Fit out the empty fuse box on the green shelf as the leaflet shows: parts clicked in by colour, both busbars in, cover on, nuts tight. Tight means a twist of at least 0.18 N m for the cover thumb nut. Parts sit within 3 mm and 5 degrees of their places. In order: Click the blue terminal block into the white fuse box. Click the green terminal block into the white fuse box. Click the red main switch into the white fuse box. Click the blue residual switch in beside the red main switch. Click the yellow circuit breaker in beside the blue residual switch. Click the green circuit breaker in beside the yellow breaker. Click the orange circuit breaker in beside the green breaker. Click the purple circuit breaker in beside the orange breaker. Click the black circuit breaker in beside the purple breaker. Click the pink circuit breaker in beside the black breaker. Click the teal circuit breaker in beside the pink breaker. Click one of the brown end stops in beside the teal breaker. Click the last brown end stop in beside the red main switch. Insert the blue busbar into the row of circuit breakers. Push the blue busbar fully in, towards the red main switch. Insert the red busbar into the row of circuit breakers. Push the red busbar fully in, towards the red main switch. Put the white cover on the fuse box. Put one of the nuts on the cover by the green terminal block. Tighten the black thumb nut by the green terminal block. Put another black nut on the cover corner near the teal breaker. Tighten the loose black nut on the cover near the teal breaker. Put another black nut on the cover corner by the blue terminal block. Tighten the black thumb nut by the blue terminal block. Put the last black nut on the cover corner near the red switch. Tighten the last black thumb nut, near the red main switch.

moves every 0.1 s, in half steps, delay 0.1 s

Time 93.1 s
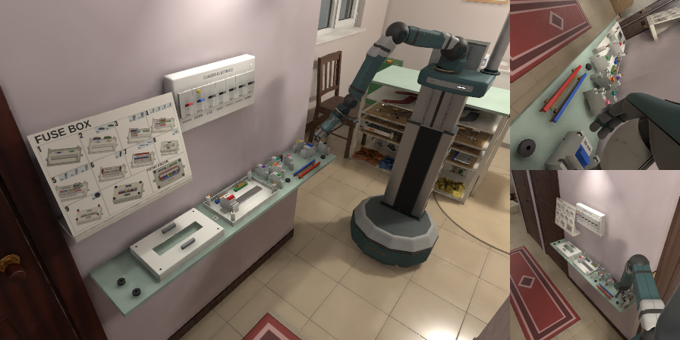C534 R594706634480593530422504437058t515510624i521583626m504583625e664576647

B482500500
B486500500
B490500500
B494500500
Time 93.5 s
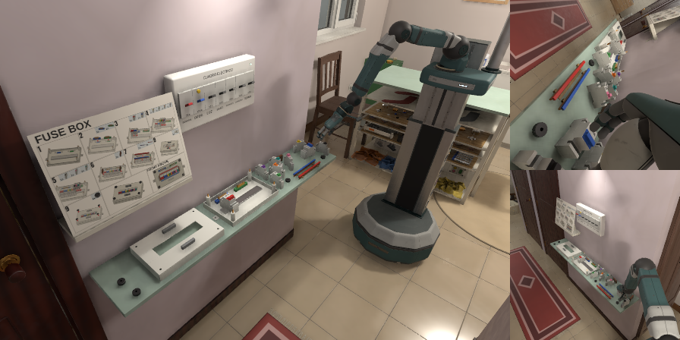C534 R599706640480593530422504437058t515510624i521583626m504583625e669576653

hold
hold
hold
R471512494
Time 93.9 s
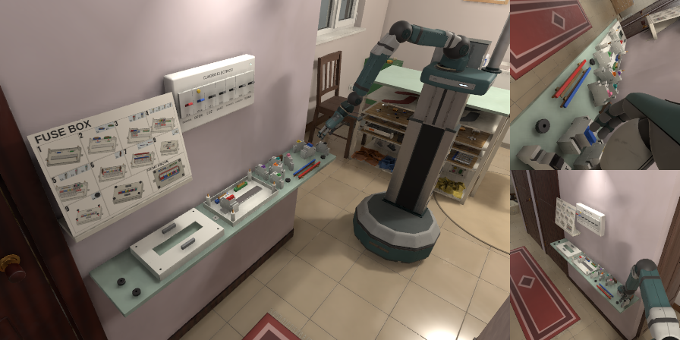C534 R600706641480593530422504437058t515510624i521583626m504583625e670576654

R441524489
R419534484500502498500
R414538481498502498500
R428540484
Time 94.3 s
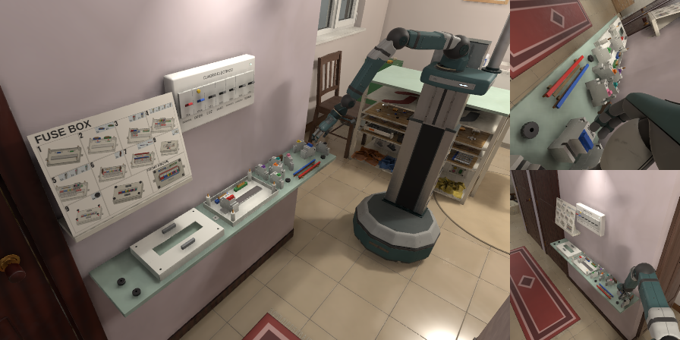C534 R590710639481593531422505438058t515510624i521583626m504583625e668586654

R449540488500500500500
R473536493
R491532496
R500520498
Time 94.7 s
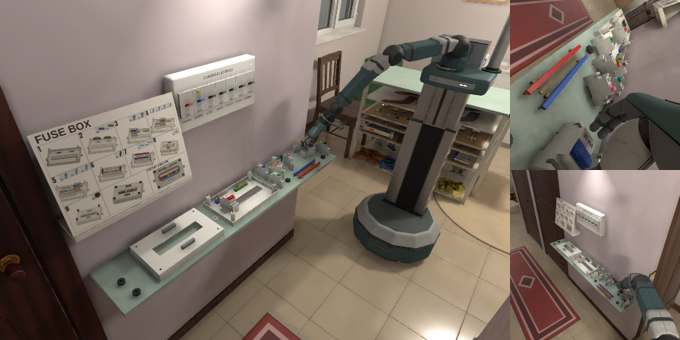C534 R578719637483594531421506438058t515510624i521583626m504583625e668604654

hold
hold
hold
R498500500
Rt500505500i500495500m500495500
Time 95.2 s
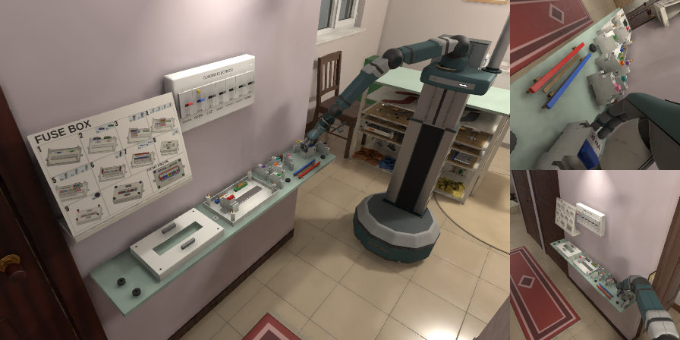C534 R578721637482594531422505438058t515510624i521583626m504583625e669606654

hold
R500500498t500505500m500495500
Rt500504500i500495500m500495500
Rt500504500i500494500m500495500
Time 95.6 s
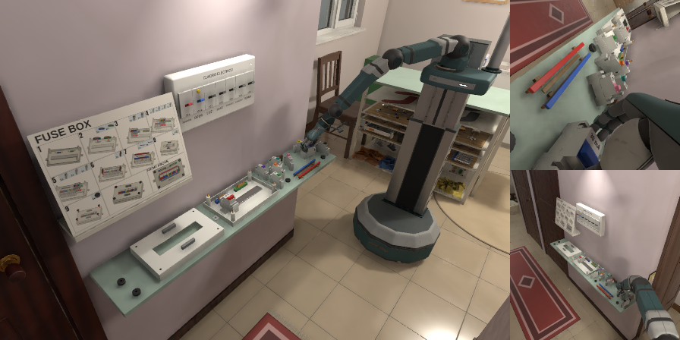C534 R578721637482594530422505438049t515515624i521579626m504578625e669607654

Rt500504500i500494500m500495500
Rt500499500i500494500m500495500
Rt500504500i500496499m500499500
R500490502t501516498i499491498m500497499
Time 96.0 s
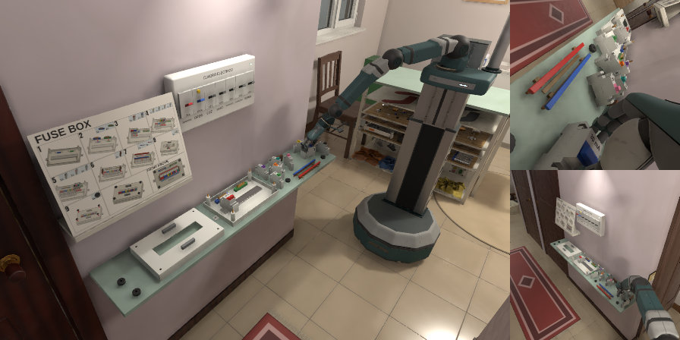C534 R578721636482594530422505438042t515516625i521573626m504573625e669607654

R502472502t502527494i499486496m500495498
R506446511498504502500t502527493i499484495m500493497
R519428526498508502500t502528493i500481495m501490497
R529416542496510499500t502526493
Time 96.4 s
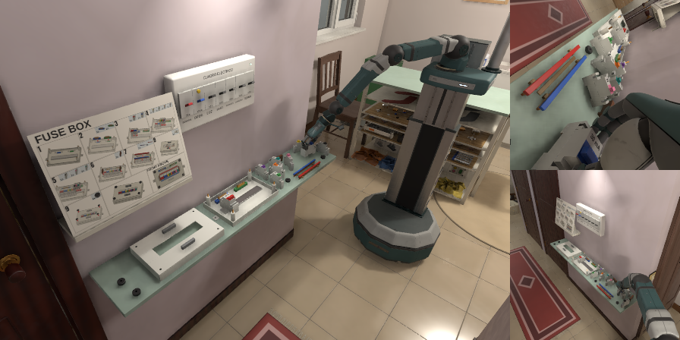C534 R578716637482594530421504439039t515519624i521573625m504573625e668600654

R535414552496512499500
R541422561496514501500
R550436569496516499500
R558450578496516499500
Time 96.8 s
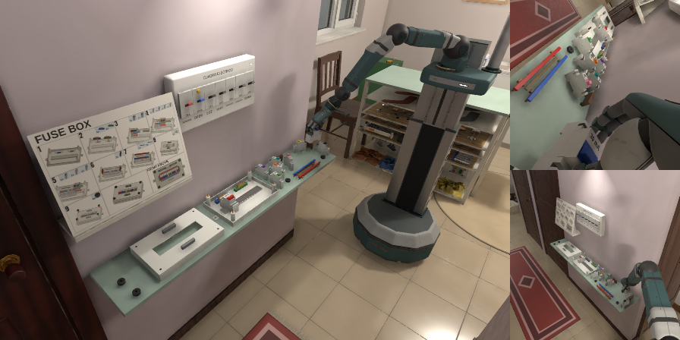C534 R586699647483594529416501446039t515519624i522573625m505573625e669577658

R564464582498516500500
R567480584500514498500
R569490587500514498500
R569498587500514498500
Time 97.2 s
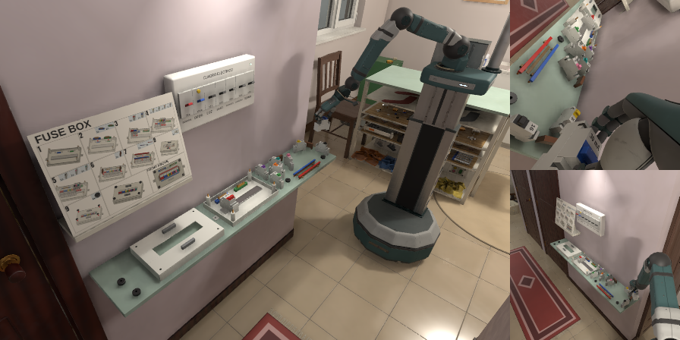C534 R599691663486595529411500455039t515519624i522572625m505573625e673562666

R569502587502516498500
R569504587502516498500
R571504585502516498500
R569504585502518498500
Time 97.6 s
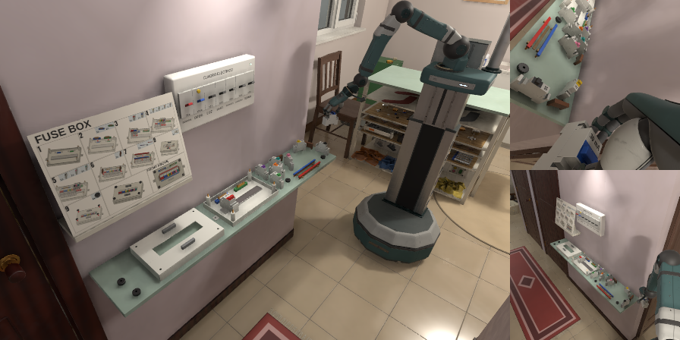C534 R614691680490595531406501465039t515518624i522572625m505573625e675557676

R569504587500518498500
R569504587502520498500
R569502585502520498500
R571502585502522498500
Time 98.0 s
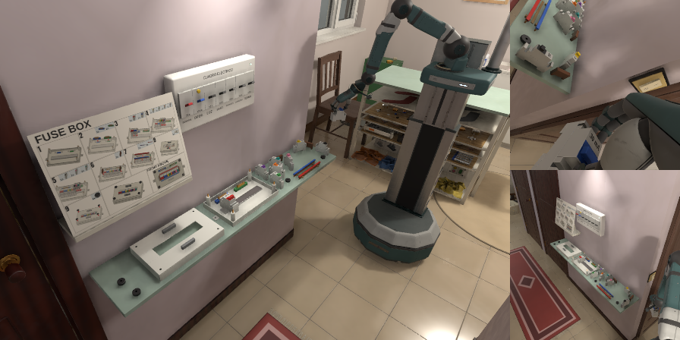C534 R629692697495594533402502478039t515518624i522572625m505573625e678554686

R571502587500522498500
R571504587500524498500
R571504587502524498500
R571504585502524498500
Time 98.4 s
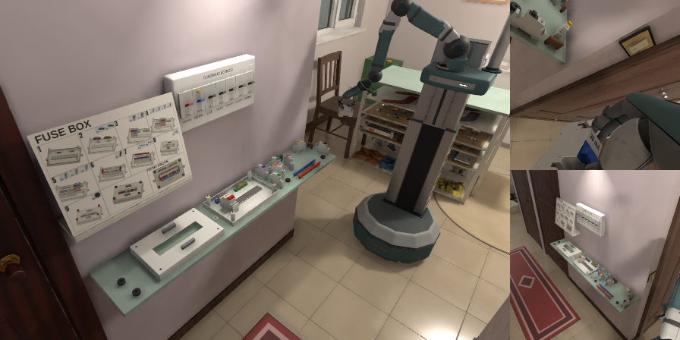C534 R644693714501594533400503495039t515518624i522572625m505573625e682553698

R573504585502526498500
R571502587500526498500
R571502587500526498500
R571502587502526498500
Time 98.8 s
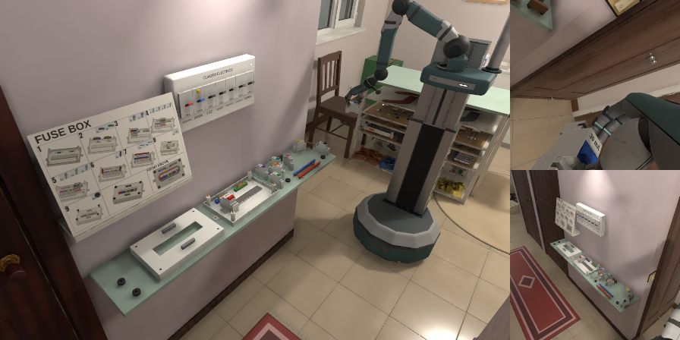C534 R659694731508594533401503513039t515518624i522572625m505573625e688554711

R573502587502526498500
R573502587500528498500
R573502585500528498500
R572502583502526498500
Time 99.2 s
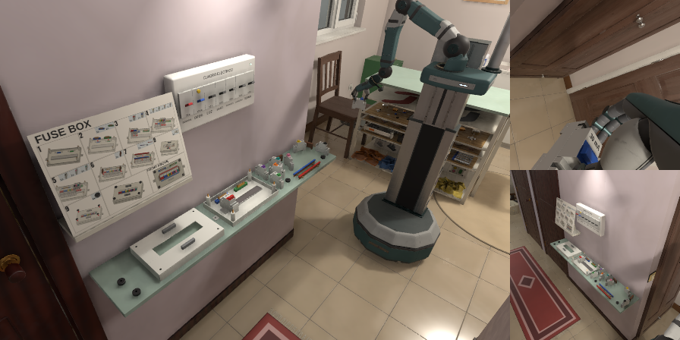C534 R674694749515594531405504532039t515518624i522572625m505573625e697554724

R566502578502524498500
R551500561500518498500t503527493
R526498532
R508498510
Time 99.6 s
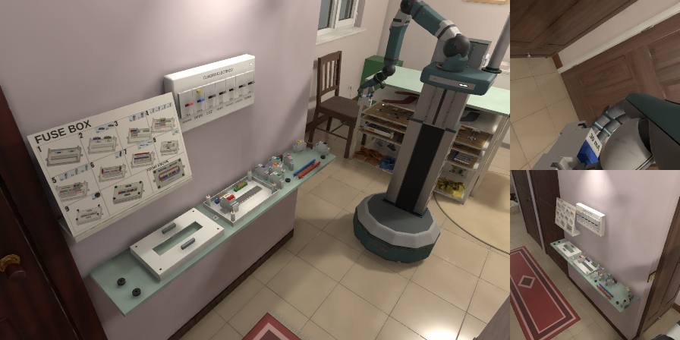C534 R687695764520594528412505548039t516518624i522572625m505573625e707555733

hold
hold
hold
hold
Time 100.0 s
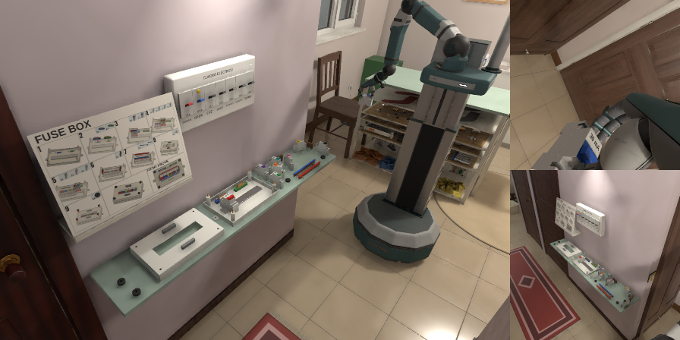C534 R688695765521594528413505548039t516518624i522572625m505573625e708555733

hold
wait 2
B503500500
B507500500
R500498498 B511500500
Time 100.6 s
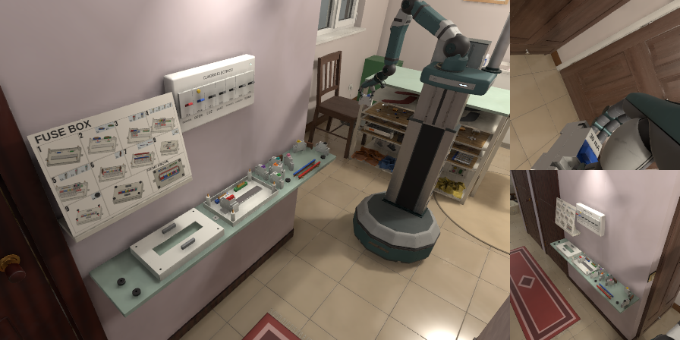C534 R688695765521594528413505548039t516518624i522572625m505573625e708555733

B515500500
B519500500
B522500500
B526500500
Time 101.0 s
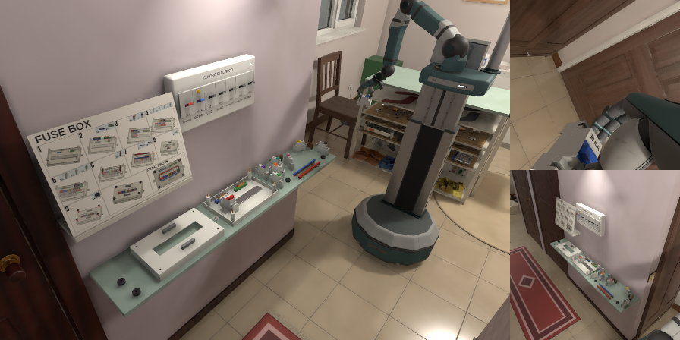C534 R684695760521594528413505548039t516518624i522572625m505573625e704555728

B530500500
B533500500
B536500500
R500500500 B540500500
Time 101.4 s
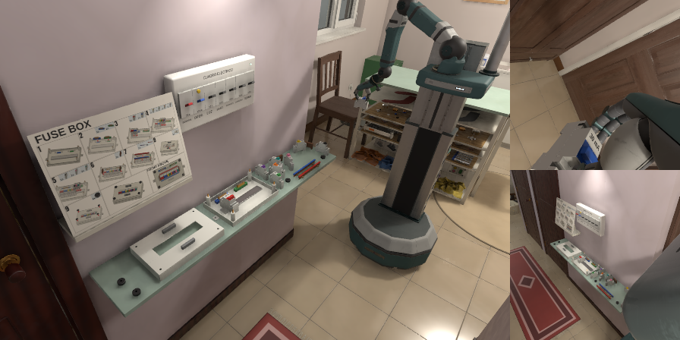C534 R676695751521594528413505548039t516518624i522572625m505573625e696555719

B544500500
B546500500
B549500500
B552500500
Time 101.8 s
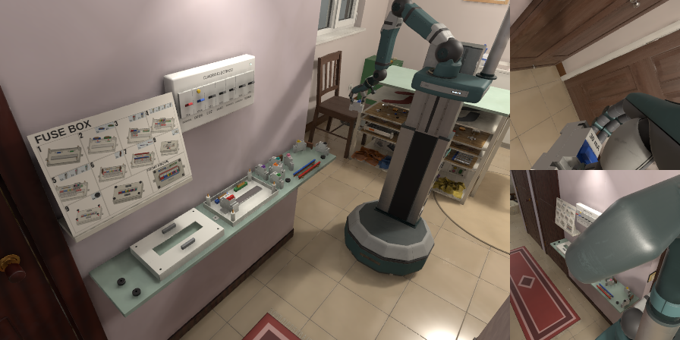C534 R664695737521594528413505548039t516518624i522572625m505573625e684555705

B555500500
B558500500
B561500499
B563500499
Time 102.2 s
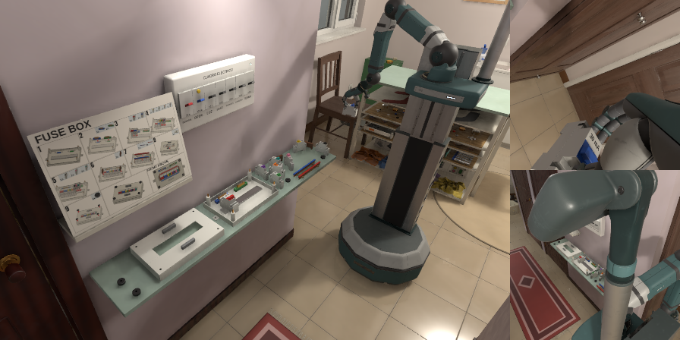C534 R649695719521594528413505548039t516518624i522572625m505573625e669555688

B565500500
B567500500
B569500500
B571500500
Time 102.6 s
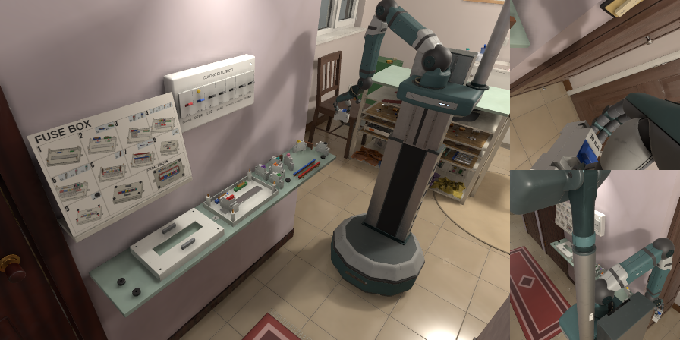C534 R632695699521594528413505548039t516518624i522572625m505573625e652555667

B572500500
B574500500
B575500500
B576500500
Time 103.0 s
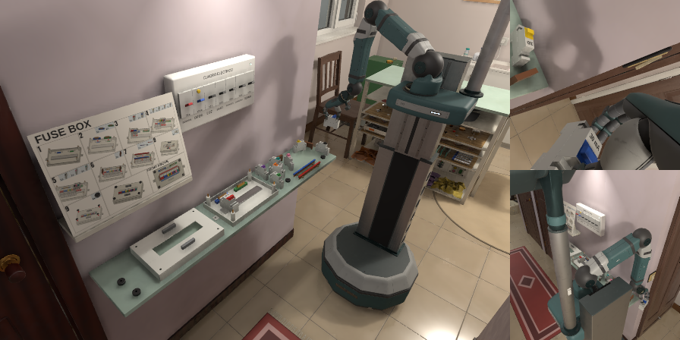C534 R612695675521594528413505548039t516518624i522572625m505573625e632555644

B576500499
B577500499
B578500500
B579500500
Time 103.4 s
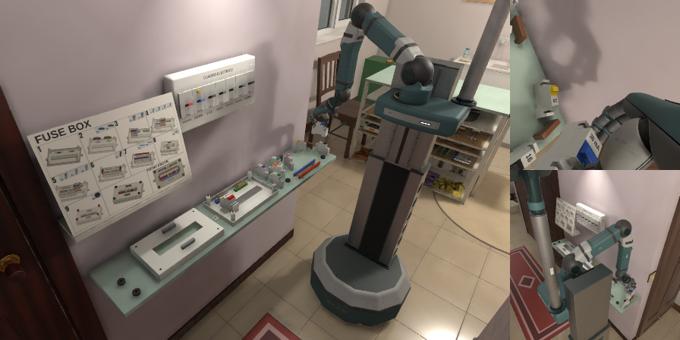C534 R591695651521594528413505548039t516518624i522572625m505573625e611555619

B579500500
B578500500
B578500500
B577500500
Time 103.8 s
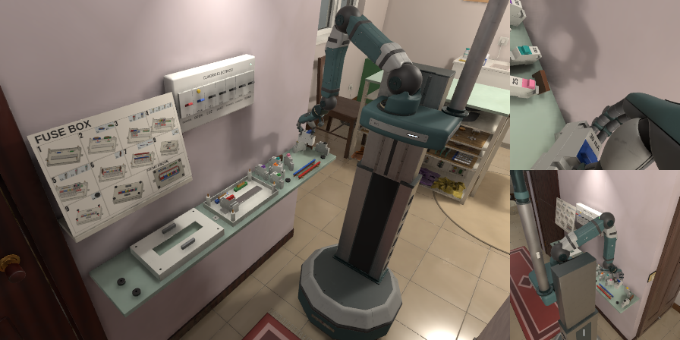C534 R569695625521594528413505548039t516518624i522572625m505573625e589555594

B578500500
B576500500
B576500499
B574500499
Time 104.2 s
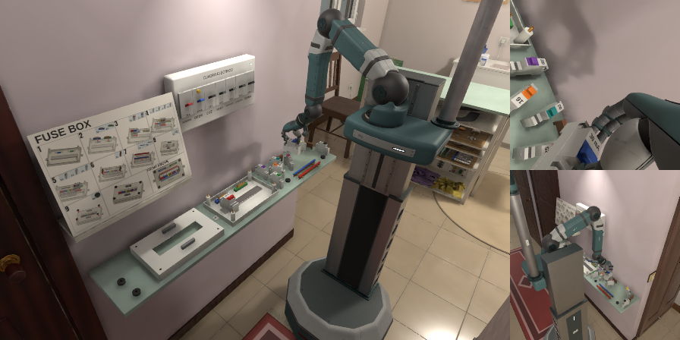C534 R548695601521594528413505548039t516518624i522572625m505573625e567555569

B574500500
B572500500
B570500500
B568500500
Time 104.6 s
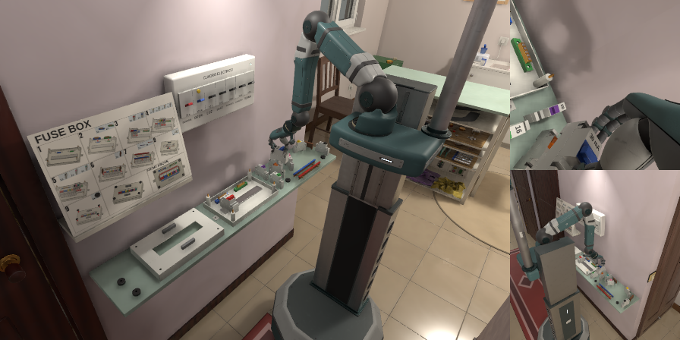C534 R530695579520594528412505548039t516518624i522572625m505573625e547555546

B564500500
B562500500
B563500500
B561500499
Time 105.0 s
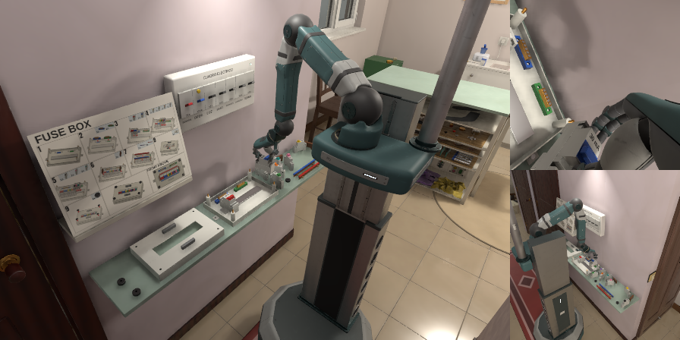C534 R513695559520594528412505548039t516518624i522572625m505573625e529555525

B556500499
B552500499
B548500500
B546500500
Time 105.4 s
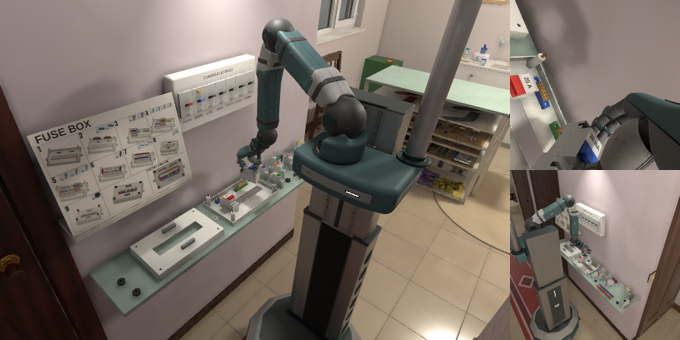C534 R497695540520594528412505548039t516518624i522572625m505573625e513555506

B544500500
B540500500
B537500500
B537500501
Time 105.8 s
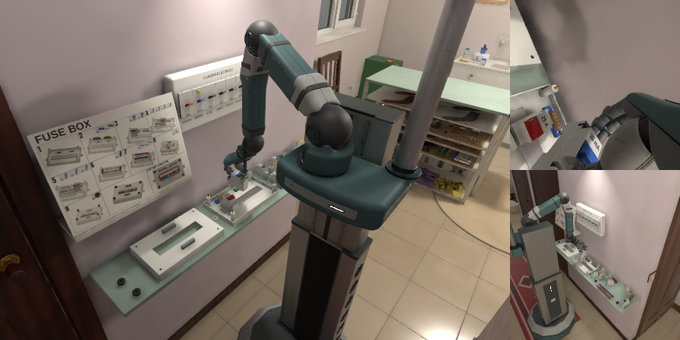C534 R484694525521594528413505548039t516518624i522572625m505573625e501555493

B532500500
B526500500
B522500500
B519500500
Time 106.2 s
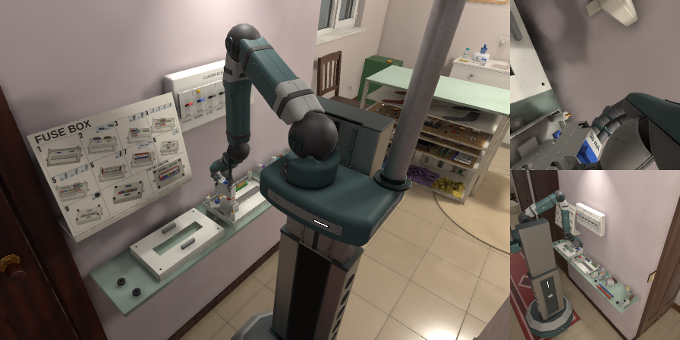C534 R473695514521594528413505549039t516518624i522572625m505573625e492556482

B516500500
B511500500
B507500500
B504500500
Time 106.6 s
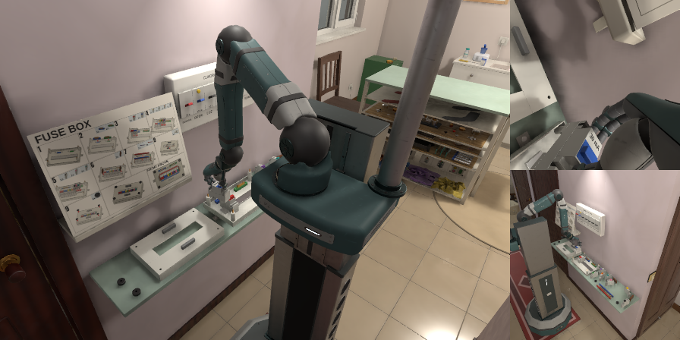C534 R468695508521594528413505549039t516518624i522572625m505573625e487556477

B502500495
B500500481
R502500500 B500500462
B500500447
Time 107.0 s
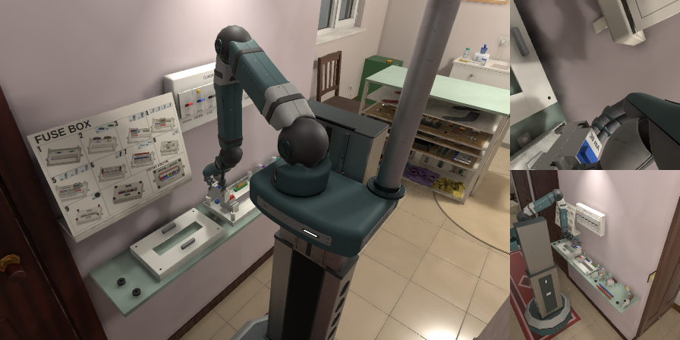C534 R469695509522594528414505550039t516518624i522572625m505573625e488556477

Rt501528493i498482496 B500500442
R500502500 B500500447
B500500459
B500500478
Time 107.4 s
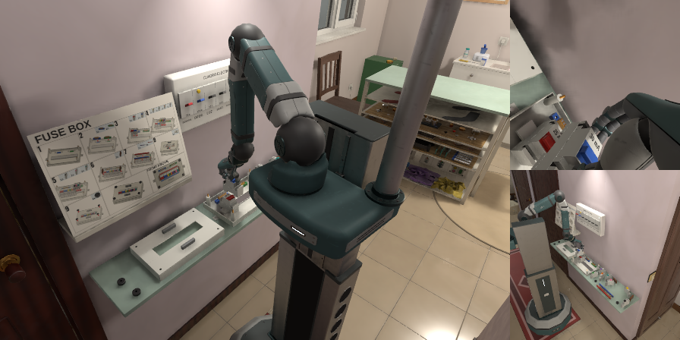C534 R483695519526594524423505563039t516518624i521573626m505573625e496556485

hold
R498500500
hold
hold
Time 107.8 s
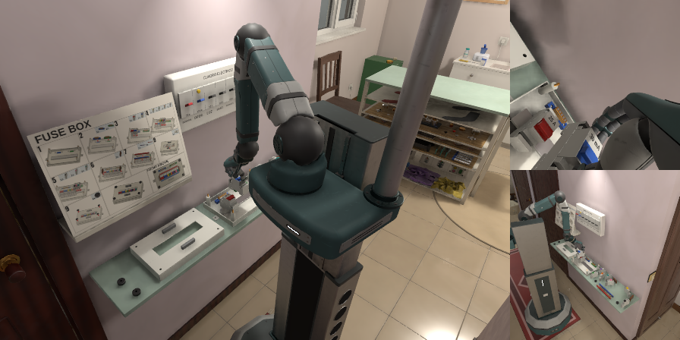C534 R487695521527594523425505566039t516519624i521573626m505573625e499556486

hold
R505514517500502500500
R506528534500504500500
R501548537
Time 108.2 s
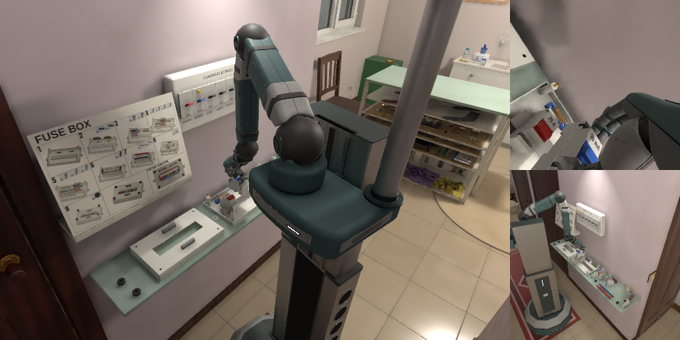C534 R487696522527594523426505567039t516519624i521573626m505573625e499557487

R493560527
R487560516500498500500
R486550508
R487540502500498500500
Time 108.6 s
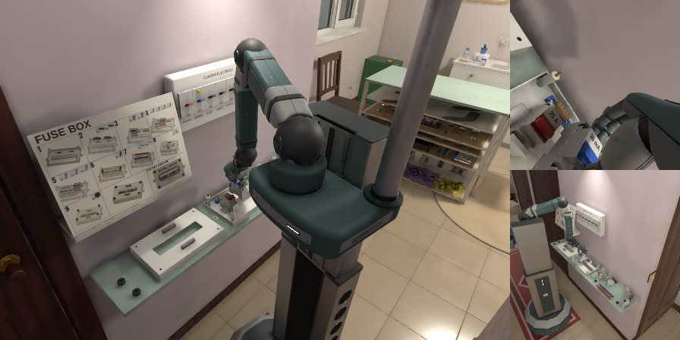C534 R486707528527594522426506567039t516519624i521573626m505573625e498568491

R490532500
R492518500
R496506499
R498500500500500500500
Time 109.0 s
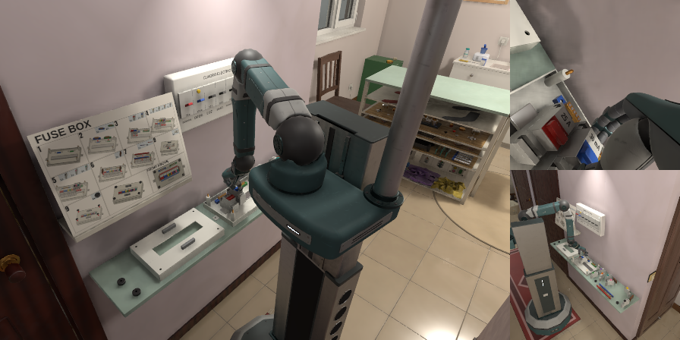C534 R484713529527594522425506566039t516519624i521573626m505573625e496575493

hold
R500502500
R498510498
R497516495500498500500
R495516495
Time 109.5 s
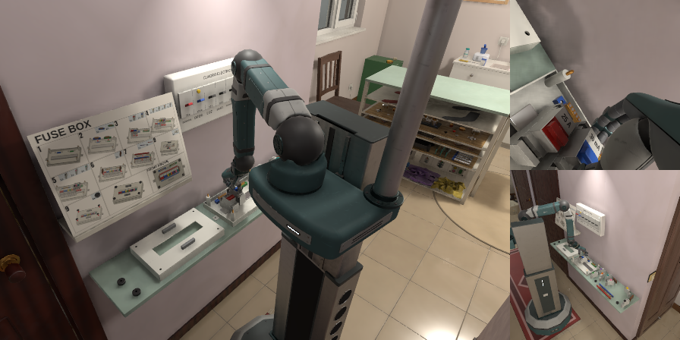C534 R483714528527594522425506566039t516519624i521573626m505573625e496575493

R497514495
R498512498
R498514498
R498514498
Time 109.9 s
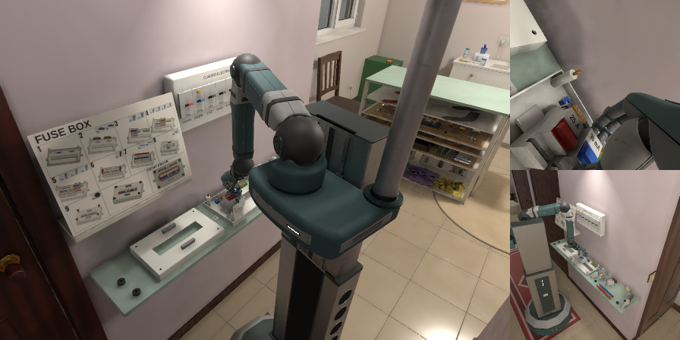C534 R483717528527594523425506566039t516519624i521573626m505573625e495578493

R498516498
R500518500
R500520500
R500522498
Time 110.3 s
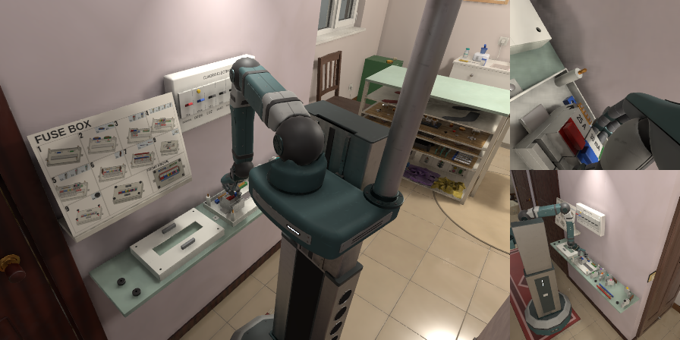C534 R482720528527594523425506566039t515518624i521572626m504573625e495581493

R500526498
hold
R502524498
hold
R504524501
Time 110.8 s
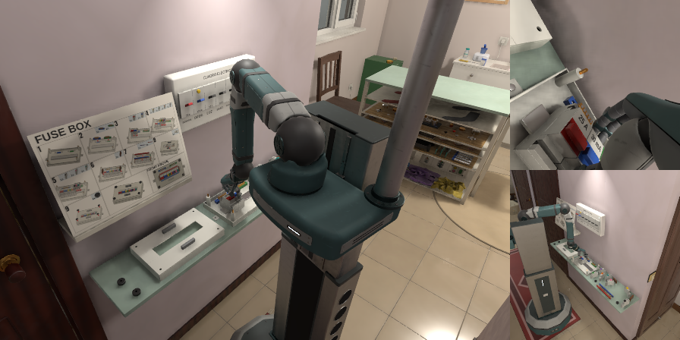C534 R482720527526594524425504566039t514518624i520572625m504572624e495582493

hold
R502518500
R502510500
R502506500
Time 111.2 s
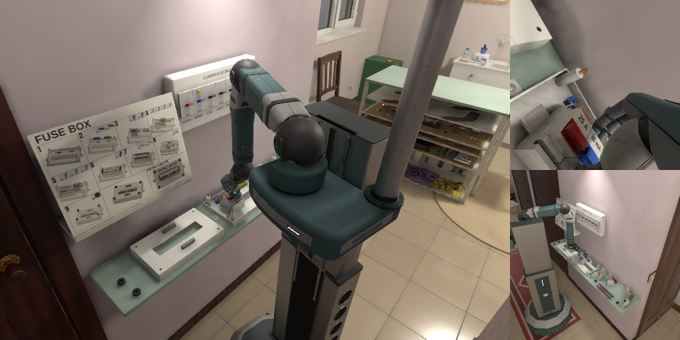C534 R482720527526594523425505566039t514518624i520572625m504572624e495582493

R502502500
R502500498
R502498500t502527493i500481495m500491498
R502498500
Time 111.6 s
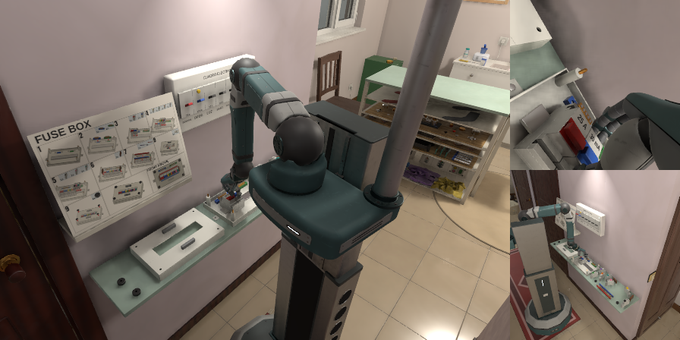C534 R482720527527594523425506566039t515518624i521572626m504573625e495581493

R502496500
hold
R502494500
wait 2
R502498498t500521496i499485497m500493498
R502502498t500507499i499495499m500497499
Rt500499500i500501500m500501500
R502498500t500497500i500503500m500503500
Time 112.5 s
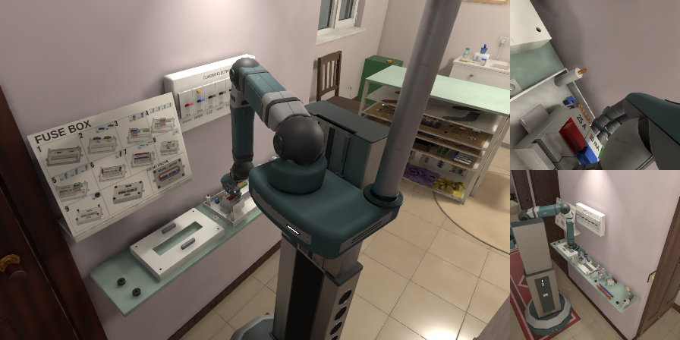C534 R482720527527594523425505566040t516518625i522573626m504573625e495581493

R502480500t500495500i500505500m500505500
R500460498t500492500i500510500m500510500
R500446498t500495500i500508500m500507500
R500444500i500504500
